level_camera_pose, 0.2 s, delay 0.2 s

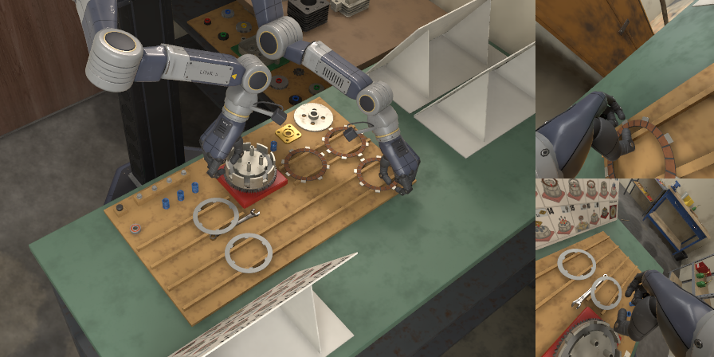R -53 1164 1013, 6 99 9, -66 10 -75, 13, tips 17 27 107, 18 66 107, 6 44 74, -10 40 66, -21 39 59. L 357 1289 1069, 4 100 -6, -61 7 79, 8, tips 17 -30 106, 18 -63 108, 6 -43 74, -10 -40 66, -21 -39 60. Base. Camera 1303, 3 76 65, 100 -3 0
R487791503506599509434510425013t500500500i500500500m500500500r500500500l500500500 L589822517504600494439507579008t500500500i500500500m500500500r500500500l500500500 B500500500

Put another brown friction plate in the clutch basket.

R479797476502600505477505403014m500500499 L589823517504600494439507579005t500500501i500503500r500500499
